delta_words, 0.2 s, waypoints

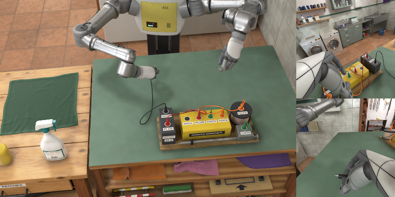R -47 1412 1454, 6 80 60, 100 0 -10, 0, tips 18 39 122, 19 62 124, 7 48 68, -11 46 60. L 278 1164 1228, -37 93 5, 13 0 99, 11, tips 16 -31 122, 18 -70 124, 7 -47 80, -11 -43 71. Base. Camera 1459, -3 74 67, 100 4 0

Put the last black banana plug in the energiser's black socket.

R right 10 up 45 near 19 tipnear 6t501508497i501492496m500500500r500499500 L right 0 tipaway 0 close 1t500500500i500500500m500500500r500500500 B500500500
